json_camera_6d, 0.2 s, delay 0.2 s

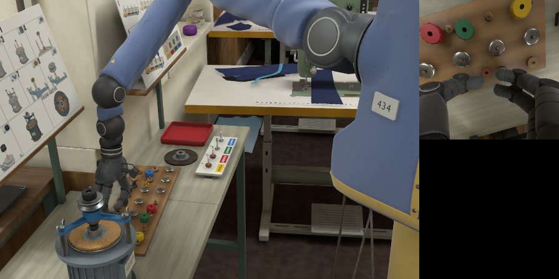R -275 210 1625, -3 94 33, -48 28 -83, 16, tips 0 -20 159, 15 19 160, -15 19 160. Base. Camera 936, -4 -90 -44
{"arm": {"position": [-0.275, 0.210, 1.625], "rotation": [0.876, 0.184, -0.445, -0.481, 0.281, -0.831], "gripper": 0.016, "thumb": [0.000, -0.020, 0.159], "index": [0.015, 0.019, 0.160], "middle": [-0.015, 0.019, 0.160]}, "base": [0.000, 0.000, 0.000]}

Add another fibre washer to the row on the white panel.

{"arm": {"position": [-0.275, 0.211, 1.625], "rotation": [0.967, 0.092, -0.238, -0.255, 0.326, -0.910], "gripper": 0.016, "thumb": [0.000, -0.020, 0.159], "index": [0.015, 0.019, 0.160], "middle": [-0.015, 0.019, 0.160]}, "base": [0.000, 0.000, 0.000]}
